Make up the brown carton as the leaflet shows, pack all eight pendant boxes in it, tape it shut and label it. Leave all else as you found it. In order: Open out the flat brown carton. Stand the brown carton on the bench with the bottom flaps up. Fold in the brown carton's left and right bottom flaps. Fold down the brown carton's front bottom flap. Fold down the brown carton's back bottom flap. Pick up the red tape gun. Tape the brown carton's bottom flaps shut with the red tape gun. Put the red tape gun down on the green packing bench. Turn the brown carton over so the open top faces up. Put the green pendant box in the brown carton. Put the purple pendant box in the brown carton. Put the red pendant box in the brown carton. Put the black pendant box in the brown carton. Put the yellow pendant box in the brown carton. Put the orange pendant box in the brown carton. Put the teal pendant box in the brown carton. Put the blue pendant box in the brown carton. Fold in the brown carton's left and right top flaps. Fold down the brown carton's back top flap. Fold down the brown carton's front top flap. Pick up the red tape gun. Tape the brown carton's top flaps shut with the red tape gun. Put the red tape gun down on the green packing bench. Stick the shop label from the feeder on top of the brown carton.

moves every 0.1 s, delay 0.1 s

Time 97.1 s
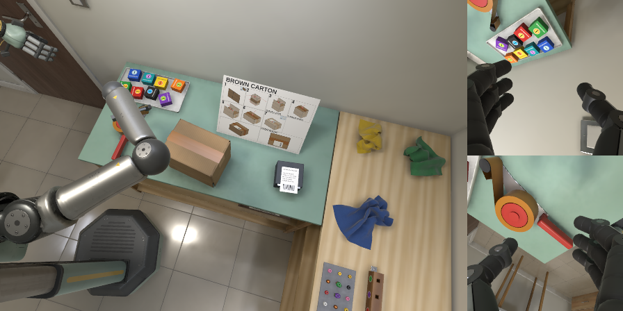C570 R390756381472595512537522410068t500456645i523542647m500542646r477543647e443670311 L310718447549584523440514579079t500549645i523452647m500452647r477452647e248662360

R537479504491541520500
R536482503490540520500
R534484503488540522500
R532486502487538522500
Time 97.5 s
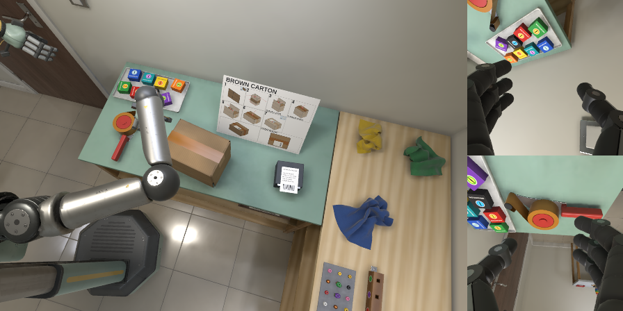C570 R406747383454586522471509405069t500456645i523543647m500543646r477543647e450676294 L309718447549584523440514579079t500549645i523452647m500452647r477452647e248662360

R531489503484538523500
R528492503484536523500
R524494503486531521500
R516496502489522516500
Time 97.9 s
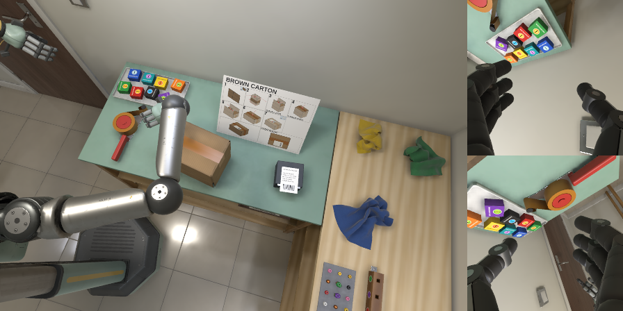C570 R420743385441574534428472437069t500456645i523543647m500543646r477543647e452679286 L309718447549584523440514579079t500549645i523452647m500452647r477452647e248662360

R508498500494512509500
hold
hold
R499499499500500499500
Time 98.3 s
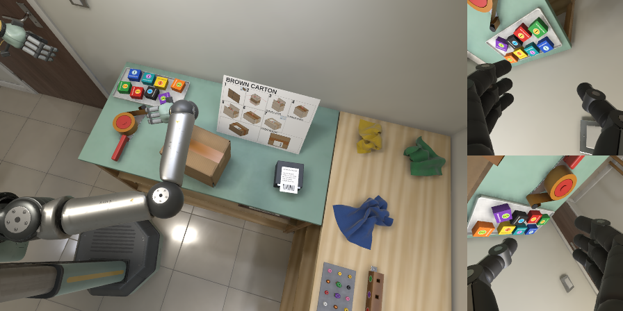C570 R423742386438569537424458451069t500456645i523543647m500543646r477543647e452680283 L309718447549584522440514579079t500549645i523452647m500452647r477452647e248662360

hold
R499498499
hold
L498499497
R498499499 L497499498
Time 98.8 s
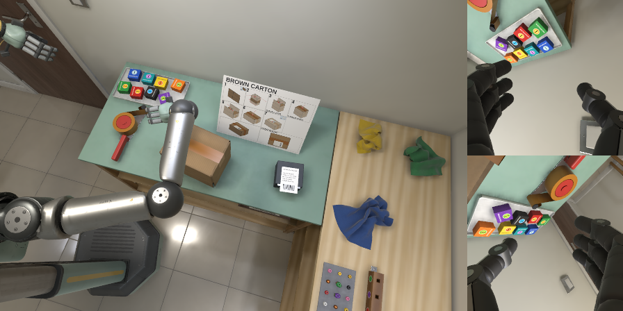C570 R423742386439570537423459451069t500456645i523543647m500543646r477543647e452680283 L309718447549584522440514579079t500549645i523452647m500452647r477452647e248662360

hold
hold
hold
B500499496
B500496485
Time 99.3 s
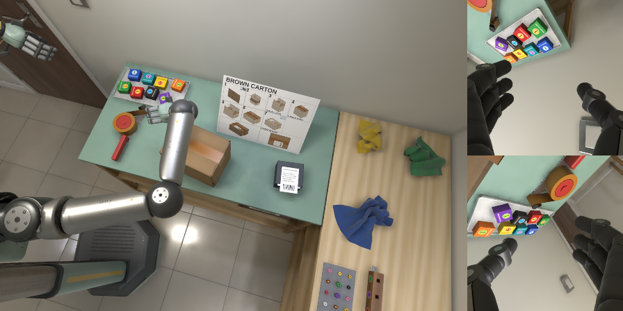C570 R423742386439570537423459451069t500456645i523543647m500543646r477543647e452680283 L309718448549584523440514579079t500549645i523452647m500452647r477452647e248662360

B500492469
B500487454
B499484442
B499482435
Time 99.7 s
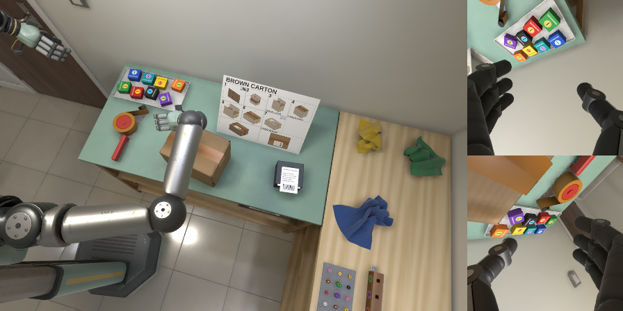C570 R437742375443570542419459458069t500456645i523543647m500543646r477543647e458680270 L328718447551584518447514584079t500549645i523452647m500452647r477452647e261662364

B499481431
B499482433
B499485441
B499487449
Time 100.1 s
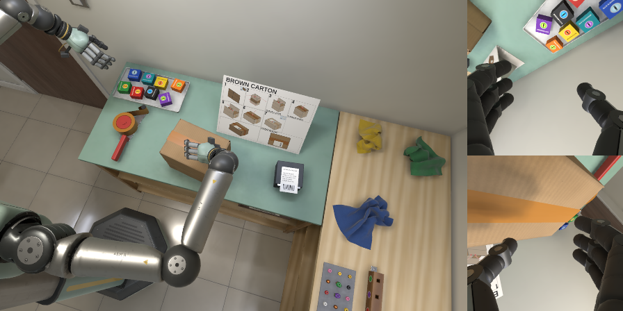C570 R468743345452570553413458475069t500456645i523543647m500543646r477543647e465680239 L376718437553584508465514593079t500549645i523452647m500452647r477452647e291662370

B499490463
B500495480
hold
hold
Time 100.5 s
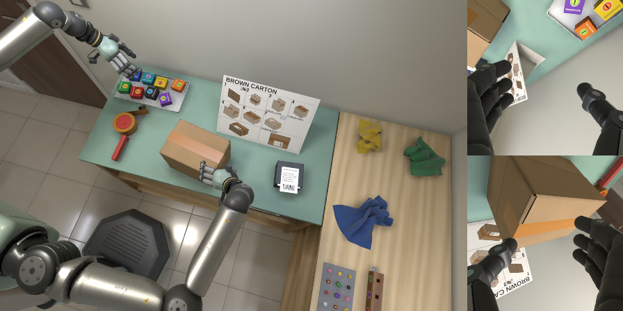C570 R481742325458570559410459485069t500456645i523543647m500543646r477543647e467680219 L401718427554584501476514596079t500549645i523452647m500452647r477452647e309662371

hold
hold
hold
R504499500498508509500 L493510485500503497500
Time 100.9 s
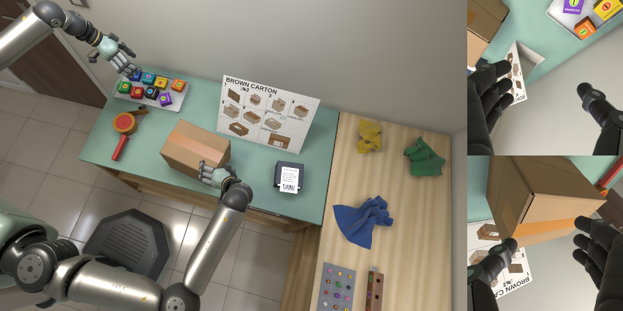C570 R480742326459570558410459485069t500456645i523543647m500543646r477543647e467680220 L399718428554584501476514596079t500549645i523452647m500452647r477452647e309662371

R507498504496517518500 L487521475499507492500
R509499505494522524500 L493530471498511489500e458543518
R513502503493525528500 L506538466498515487500e478546508
R518507501493525530500 L517542462498516486500e489546503
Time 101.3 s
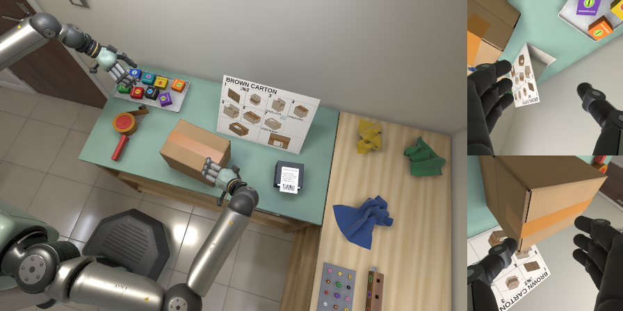C570 R484742327456563564422438507069t500456645i523543647m500543646r477543647e467681220 L398726418562579494487517598079t500549645i523452647m500452647r477452647e293674378

R520510500492525532500 L520543460499516486500
R519513502492523532500 L518542462499515485500
R517515505492523533500 L516543462499515484500
R514518509491521533500 L515542463499514484500
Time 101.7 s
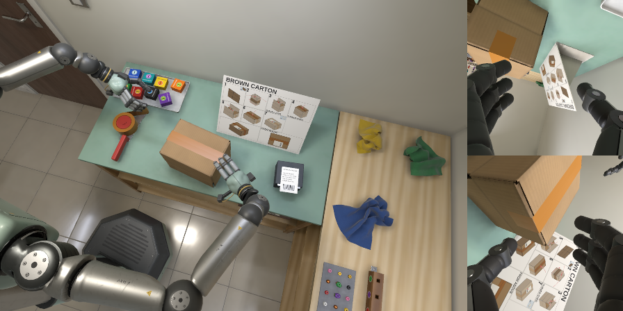C570 R493747328454550573467414538069t500456645i523543647m500543646r477543647e467684222 L407745401573564476515519597079t500549645i523452647m500452647r477452647e289693378

R513522512491520535500 L516543462499514484500
R514528516491518536500 L518544462500513483500
R514531519491516535500 L518542463500512483500
R511530519491513531500 L515536469500509485500
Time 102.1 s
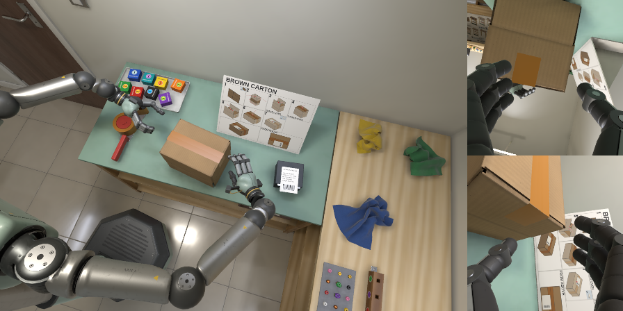C570 R499756334454537581527419552069t500456645i523543647m500543646r477543647e468694231 L415764384580545459539513591079t500549645i523452647m500452647r477452647e293710373

R507525516493510525500 L510528475500507488500
R501512509497505513500 L504513486
R498502502499502503500 L499502495500501498500
R498497499500501500500
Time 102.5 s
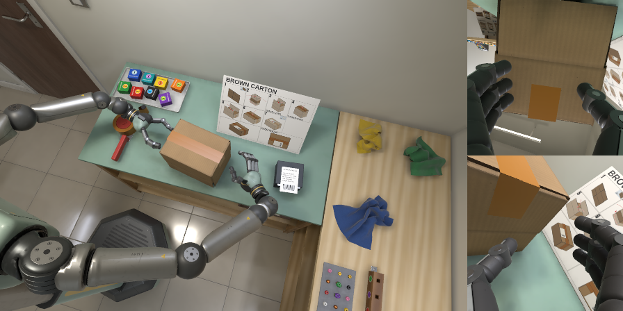C570 R503767341453528584560440553069t500456645i523543647m500543646r477543647e466707245 L421777374581531450551506586079t500549645i523452647m500452647r477452647e301720367

hold
hold
hold
hold
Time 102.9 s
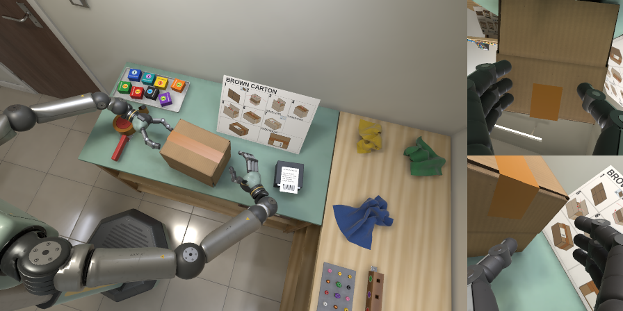C570 R503767341454528584561441553069t500456645i523543647m500543646r477543647e466707245 L420776373581531450551505586079t500549645i523452647m500452647r477452647e301720367

R497498500 L499499501
hold
hold
hold
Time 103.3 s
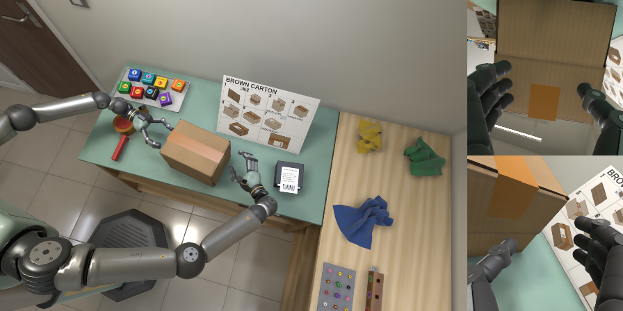C570 R503767341454528584561441553069t500456645i523543647m500543646r477543647e466707245 L421776374581531450551505586079t500549645i523452647m500452647r477452647e302719367

R488499505 L506499496
R479498510 L513498493
R481498508 L514498492
R486499505 L510499494501499500500
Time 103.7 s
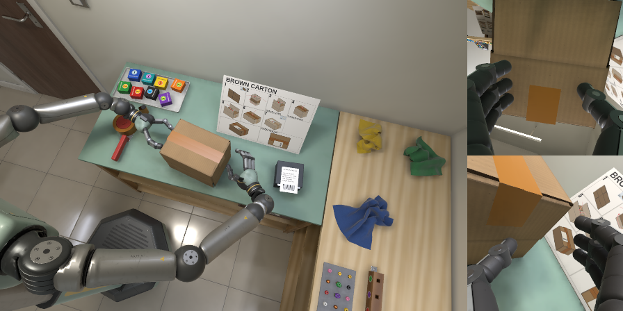C570 R499767344454528584561441553069t500456645i523543647m500543646r477543647e466707242 L424776373581531450551505586079t500549645i523452647m500452647r477452647e305719366

R489499504 L507499495
R491498503 L505499496
R490498504t500498500 L505499495
Rt500496500
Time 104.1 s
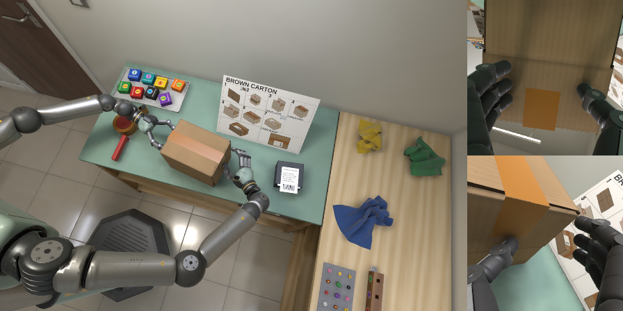C570 R496767345455529584560440553066t500459645i523543647m500543646r477543647e466706240 L427776372582531451550505586078t500549645i523452647m500452647r477451646e308719365

Rt500494501 Lt500502500r500502501
Rt500493501
R492497505t500492501 L503497494499500500500r500503501
R491491505t500491501 L503491493494500502500t500503500
R490483505500500502500t500491501 L502483492487499503500
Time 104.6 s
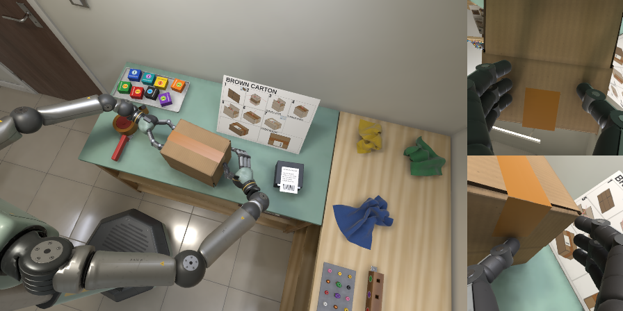C570 R496767345454529584560440553066t500459644i523543647m500543646r477543647e466706240 L427776372582530451550505586078t500549645i523452647m500452647r477451646e308719365

R489480506499500502500t500491501 L500479491482498504500
R488480507499499501500t500491501 L498480490478496505500r500503502
R487483508498499501500t500491501 L497482489474494506500
R486485510498499502500 L496485489470493508500r500503502
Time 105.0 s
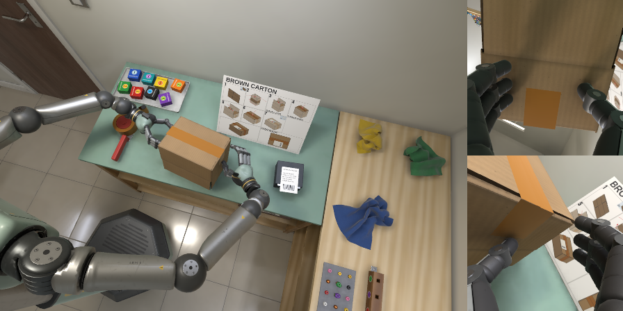C570 R495760345454531583559441555069t500456645i523543647m500543646r477543647e467701237 L426769370582522447546530584079t500550645i523452647m500452647r477452646e306720365

R484491510498499502500 L494491489468492509500
R484496511498499501500 L494496487465490509500t500502501r500503501
R484502511497499501500 L493501487463489510500
R483506512497499502500t500496500 L493504488462488511500
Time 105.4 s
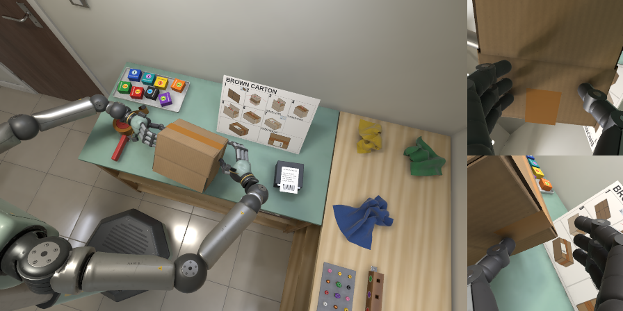C570 R493757348453536581557442559072t500453645i523543647m500543646r477543647e468698237 L422766368587508452529572563080t500551645i523452647m500452647r477453647e297732361

R483509513497498502500 L496504498460487512500
R482509513497498501500t500498500 L498503506459486512500t500499501r500499501
R483509513497499501500 L497506504458485511500t500498500r500499500
R482510513496498501500t500497500 L493512496458484511500t500498500r500498499
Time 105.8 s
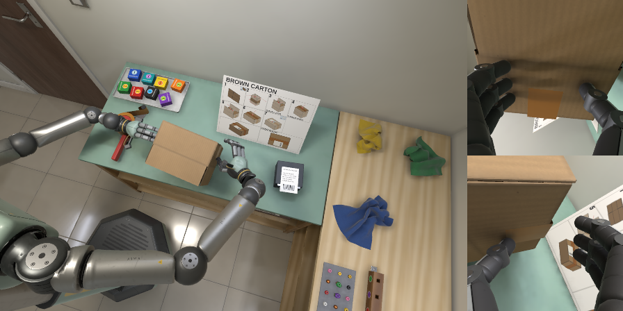C570 R489761351451541577554445564071t500454645i523543647m500543646r477543647e468698242 L418768369595500468505599515082t500552645i523452646m500452647r477454648e288747349

R481510512496498501500 L491513491458484511500
R481509513497499500500 L490512490459483512500t500497500
R482509513497499500500e499501514 L492510491461484513500
R483508512497498501500 L493508491462485513500t500497500
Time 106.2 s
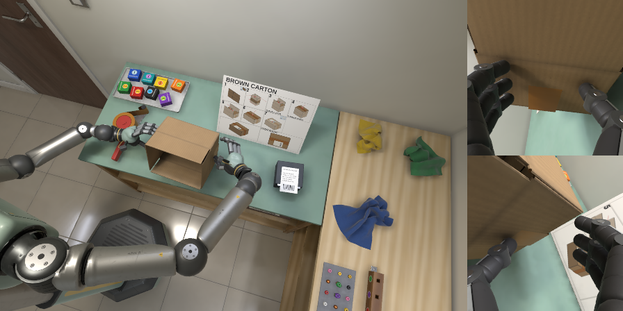C570 R485766355450547573551448569069t500456645i523543647m500543646r477543647e468698248 L413774368599505491491588453081t500551645i523451646m500452647r477452647e281760330

R484507512497498501500 L494507492463486513500i500502501
R484507512497499500500 L495506492465488513500t500497500
R485507510497500500500 L497504493468490512500i500503501
R485507509497499501500t500494500 L497504494470492512500i500504501
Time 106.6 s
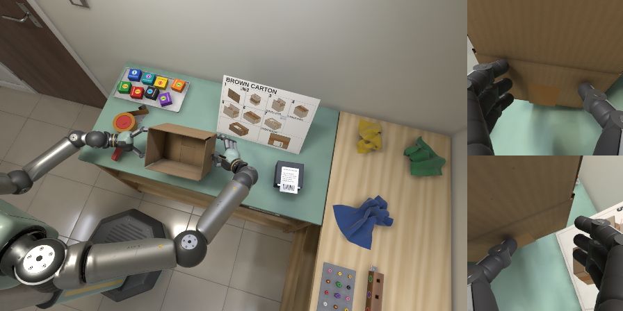C570 R482770359449552569547450573069t500456645i523543647m500543646r477543647e467698253 L409778366597525503490547412080t500550645i523450646m500452647r477452647e280765317

R486510509498499501500 L499508495473494511500
R488514508498500501500t500493500 L501511496478495509500i500505501
R489516506 L502513496482497507500t500498501
R489514504499501502500t500492500 L503512497487498505500i500506500
